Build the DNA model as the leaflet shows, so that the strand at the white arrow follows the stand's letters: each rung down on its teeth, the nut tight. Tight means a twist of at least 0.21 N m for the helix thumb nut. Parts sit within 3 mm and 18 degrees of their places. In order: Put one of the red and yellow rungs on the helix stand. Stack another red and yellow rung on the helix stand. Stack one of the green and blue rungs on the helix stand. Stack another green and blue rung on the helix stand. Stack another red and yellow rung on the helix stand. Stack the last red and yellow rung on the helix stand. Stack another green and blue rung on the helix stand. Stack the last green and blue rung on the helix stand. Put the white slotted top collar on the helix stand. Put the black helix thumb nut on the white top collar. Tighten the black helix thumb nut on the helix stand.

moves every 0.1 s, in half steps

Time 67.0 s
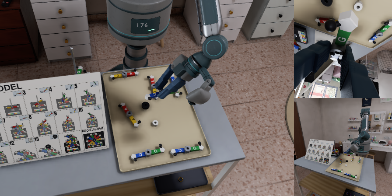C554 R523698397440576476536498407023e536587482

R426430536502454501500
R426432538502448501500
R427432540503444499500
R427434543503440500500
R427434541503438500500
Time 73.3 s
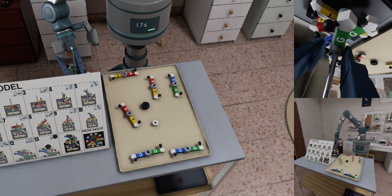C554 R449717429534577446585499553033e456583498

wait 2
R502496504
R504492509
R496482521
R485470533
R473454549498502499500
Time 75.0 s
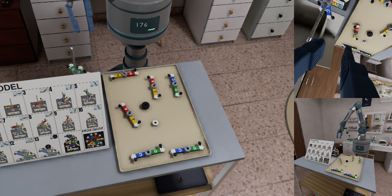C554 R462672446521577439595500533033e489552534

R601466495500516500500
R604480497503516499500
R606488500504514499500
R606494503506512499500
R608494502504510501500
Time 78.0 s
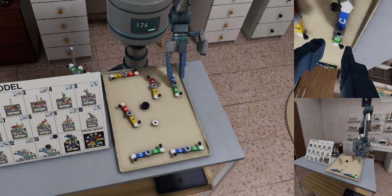C554 R552727441509577436599500514033e543583489

hold
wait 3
R498498502
R496498501
hold
R496498501
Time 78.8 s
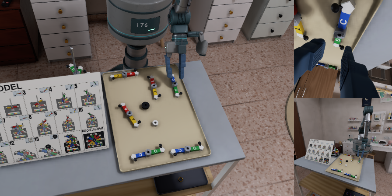C554 R551728441509577436599500514033e543583488

hold
hold
R499512494
R500528488498500498500
R498536486
R499534490
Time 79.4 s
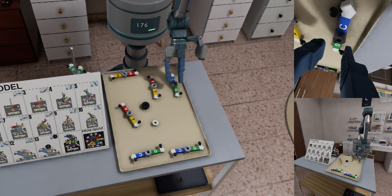C554 R551733439510576436599499514033e544589484

R499530496
R500524500
R498512502
hold
hold
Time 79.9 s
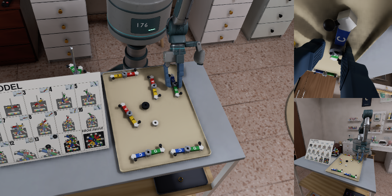C554 R551738438510576436599499514033e545594480

R500496502500500500467
hold
hold
hold
hold
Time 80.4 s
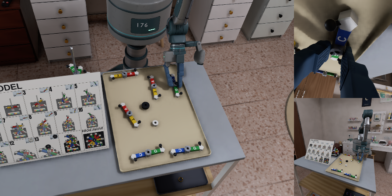C554 R551738438510576436599499514023e545594480

hold
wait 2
R500480502
R500460502500498498500
R492440501500496498500
R480428499500494500500
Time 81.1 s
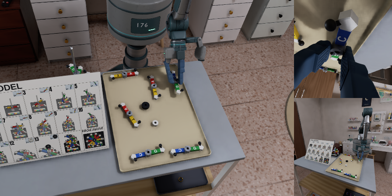C554 R551731438511576436599499516023e542587484

R460420498500490500500
R440420494500484500500
R422428493500480500500
R415436493500478500500
R419444492500478500500
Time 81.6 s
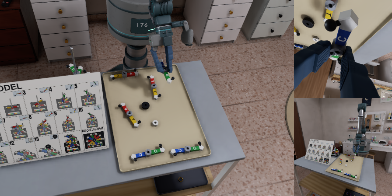C554 R535712436521576438595499531023e518569495

R427448493500478500500
R434452495500478500500
R439456496500480500500
R443460495499480502500
R445460494499480502500
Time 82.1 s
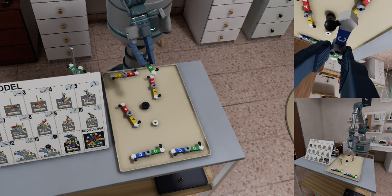C554 R516699435533576444587499549023e500562505

R444458494499482502500
R443458493499480502500
R441454492499478502500
R434450492499476502500
R427446493500472500500
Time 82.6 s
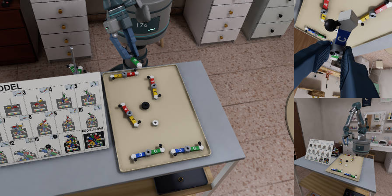C554 R500688432542576450576500565023e490559513

R420444494500470500500
R415444493501470501500
R415444491501470501500
R414448490501472502500
R410454489501474502500
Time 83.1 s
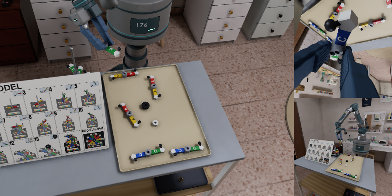C554 R476673430554576464556500583023e480561513

R405466487500476500500
R402482484500480500500
R411498487500484500500
R428506491498488501500
R451506495498492501500
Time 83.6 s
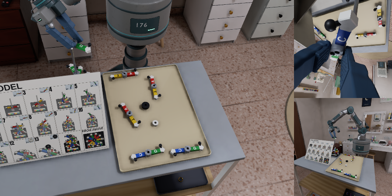C554 R452670426559577475540499592023e466571506

R468504497
R482504499
R491502499
R494500501
hold
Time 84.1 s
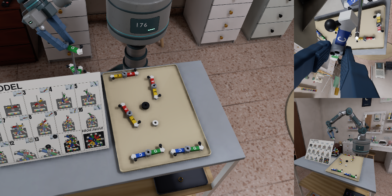C554 R446671425559577475539499592023e462575504

R499498503
hold
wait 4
R505496502
R506496504
hold
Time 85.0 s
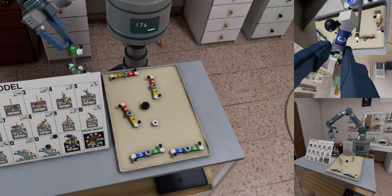C554 R446671425559577475539500592023e462574504

hold
hold
R508500518
R514504533
R516508537
R512510528
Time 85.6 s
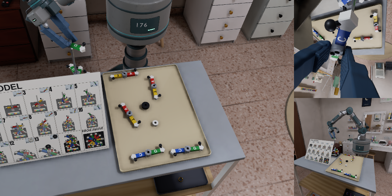C554 R448673430559577475539500592023e463572507

R507514517
R503518507
R502528504
R503540501
R503560503
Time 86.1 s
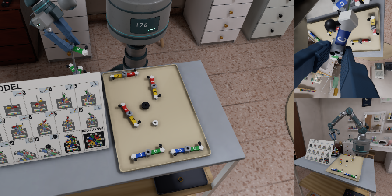C554 R449680432559577475539499592023e461574505

R502576504
R501586502
R501586502
R502576504
R502562504
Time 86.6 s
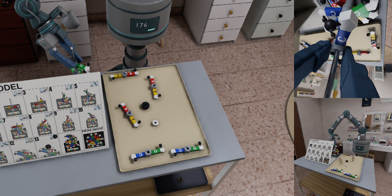C554 R449702432560576476539499592023e455585498

R503546503
R502534504
R502522504
R501516502
R503506501
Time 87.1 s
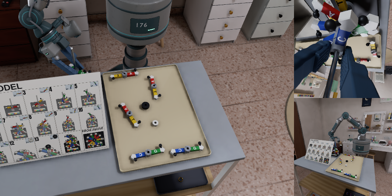C554 R449712432559577475539499592023e452590495

hold
hold
R503500501500500500510
hold
hold
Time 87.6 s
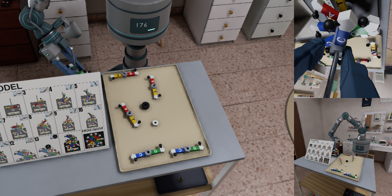C554 R449712432559577476539499592033e452590494

hold
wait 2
R501496506
R500494511
R488484514
R474472515
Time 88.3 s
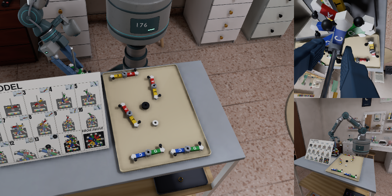C554 R447710434559577475539499592033e452589496

R457460521
R450452530
R467448549500504500500
R497452569500508500500
R538468575500510500500
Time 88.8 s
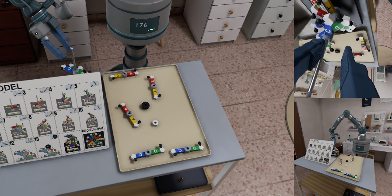C554 R440699446558577473543500590033e451581506

R571484564500514500500
R594498537500518500500
R602506510500518500500
R597516477500520500500
R588520453500522500500
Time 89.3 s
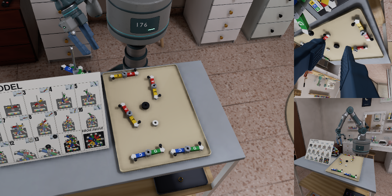C554 R464701449552577462558500581033e463570510

R579524435502522499500
R572526426502522499500
R568526422500524500500
R567524419497524500500
R564522417497522500500
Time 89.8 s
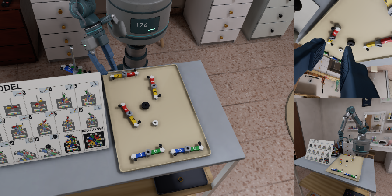C554 R483708428543577453574499567033e474573498

R564524417497522500500
R564528418497522500500
R564534420497520500500
R556548427497516500500
R546558437497512501500
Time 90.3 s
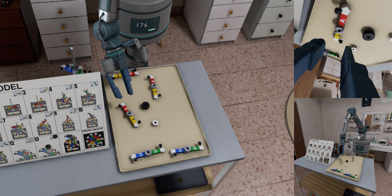C554 R499719407534577446585500553033e487582483

R529554455498508499500
R517540473
R507524488497502501500
R505512496
hold
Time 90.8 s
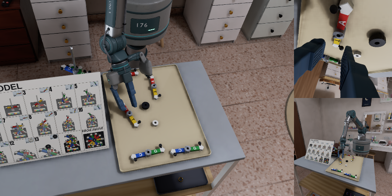C554 R502728402533577445586500551033e490591475

hold
hold
hold
R504512493
R505526487498498499500
R507534485
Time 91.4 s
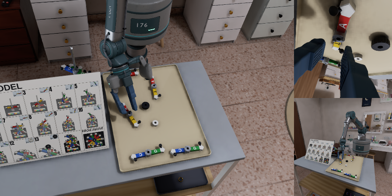C554 R503732400533576445586500552033e489594473

R503534490
R503528495
R503522499
R502512501
hold
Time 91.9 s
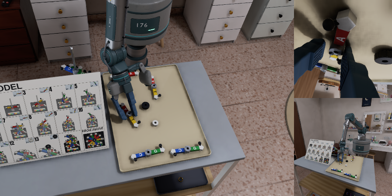C554 R503738398534576444586500552033e489601469

hold
R501496503500500500467
hold
hold
hold
hold
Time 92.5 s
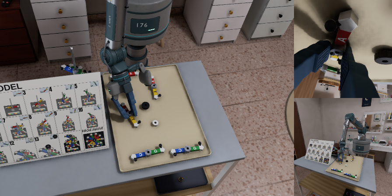C554 R503738398534576444586500552023e489601469

hold
R503478502
R502458504
R500436512500494500500
R497422520500486500500
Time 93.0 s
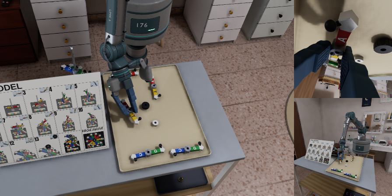C554 R503731399534576445585500553023e489594473

R493410538501478498500
R489408555501470498500
R485410571500462500500
R484414578500458500500
R478416580501454499500
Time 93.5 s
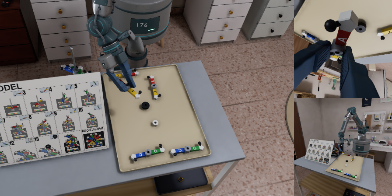C554 R500707413548576456567501574023e484577489

R474416576503452500500
R463414565503450500500
R454412552503450501500
R440414532502450499500
R429418510500450500500
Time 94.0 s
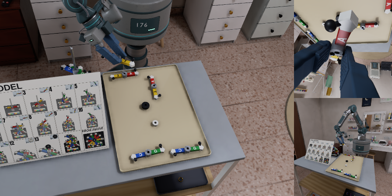C554 R489685428562576482528500596023e479569501

R422430489500452500500
R420442476500458500500
R413456478500462500500
R406466489500464500500
R406482502500470500500
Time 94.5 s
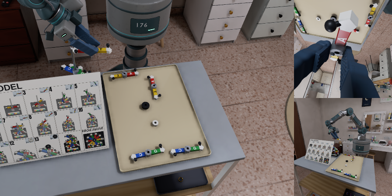C554 R466670424564577506490500599023e469579493

R414496513500476500500
R437502516500486498500
R460504515500492500500
R479504512
R490502510
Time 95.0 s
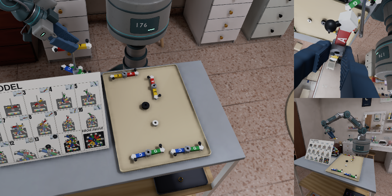C554 R450671427563577514478500597023e461587490

R492500506
R495500505
hold
hold
hold
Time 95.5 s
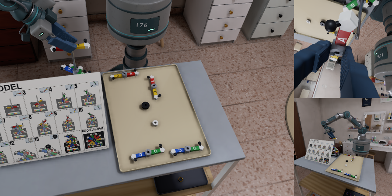C554 R449672427563577514477500597023e460588490

R499500520
R496502536502500500500
R493506539
R495510532
R500514518500498500500
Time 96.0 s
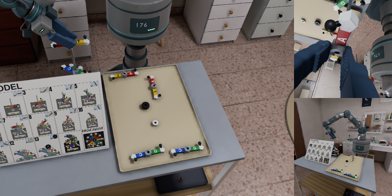C554 R447674434563576515478499597023e459585494

R500516508
R501520502
R501526502
R503546503
R501564504
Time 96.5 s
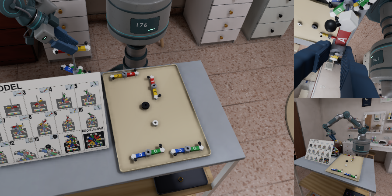C554 R447682435563576515477499597023e458588492

R501576502
R501580502500500502500
R503572503
R501558502
R501540502
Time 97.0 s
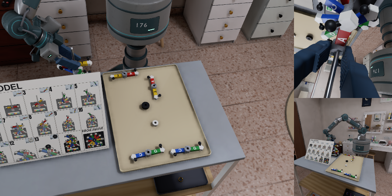C554 R447703435562577516477499597023e454597487

R501530502
R501520502
R501514504
hold
R501500502
hold
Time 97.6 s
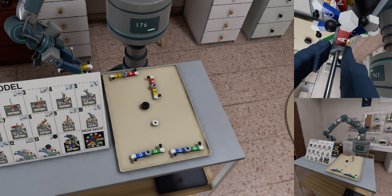C554 R447707435562577515477499597023e453600485

hold
R501500502500500500510
hold
hold
hold
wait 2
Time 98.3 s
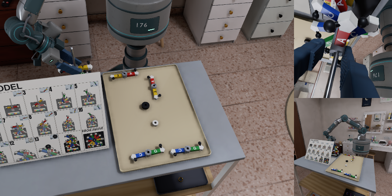C554 R447707435562577516477499597033e453600485

R501496506
R496494507
R483484502
R468474497
R449462488
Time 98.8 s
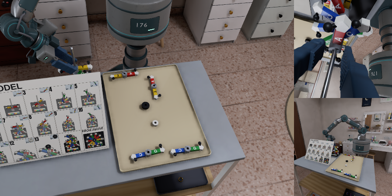C554 R442704434562577515477499597033e452600486

R437450481500504500500
R443430472500516498500
R460414467500526498500
R497404459498534498500
R531404458498538498500
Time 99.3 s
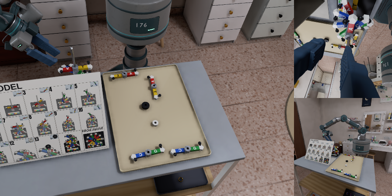C554 R433683425565576502498499600033e448600490

R560414459500544498500
R577428465500546498500
R586454477498546496500
R589480487497544494500
R585506499496542495500
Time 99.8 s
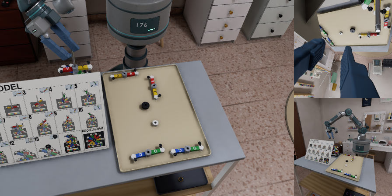C554 R452671418563574477535500594033e462578499

R581522506497542497500
R579534514497544497500
R579542518496546497500
R575548519497546499500
R573548521499546498500
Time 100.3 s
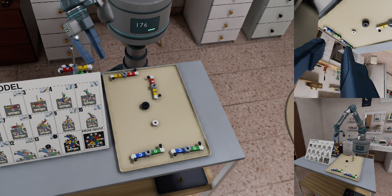C554 R472681420550571451570501572033e476566507

R569546523499542499500
R562542523498538499500
R557538520498532499500
R555534519500528500500
R555534520501526498500
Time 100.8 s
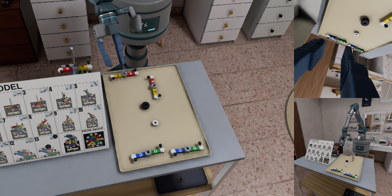C554 R490694425529571436591500542033e486563507

R556534522499524497500
R557534520499524497500
R557534518499524497500
R565540519499524497500
R571544522498522499500
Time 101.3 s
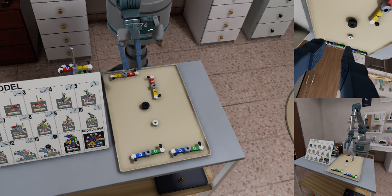C554 R507705430516570430598498521033e498566499

R576552525498516502500
R580558527497510504500
R580562529
R575562528500500498500
R547556522
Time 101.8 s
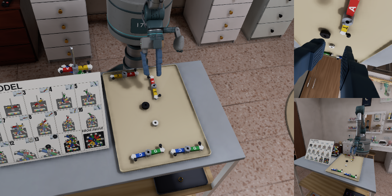C554 R527721437511570429599500515033e519580483

R520546515
R502530510500500500500
R499514506
R500504502
hold
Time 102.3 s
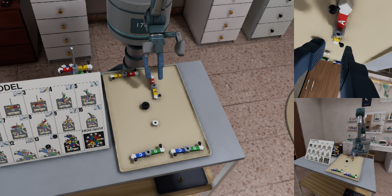C554 R528727438511570429599500515033e523588477

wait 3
R498498502
hold
R498498502
hold
hold
